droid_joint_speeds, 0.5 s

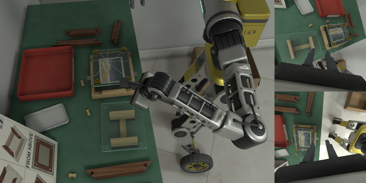R joints 140 19 -112 100 -44 82 -46, 360 -38 1154, 0 0 -100, -91 -41 0, 34. L joints -25 76 44 122 104 -79 7, 372 332 1049, 38 -45 -81, -37 -88 31, 34. Torso joints 417. Base. Camera 359 918 1834, 0 -61 -80, -100 0 0

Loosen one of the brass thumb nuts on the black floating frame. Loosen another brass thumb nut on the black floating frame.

[0.11, -0.28, -0.52, 0.04, 0.22, -0.51, 1.86, 0.69, 0.31, -0.41, -0.55, -0.14, -0.01, 0.24, -2.28, 0.69, -0.001, 0.000, 0.000, 0.000]
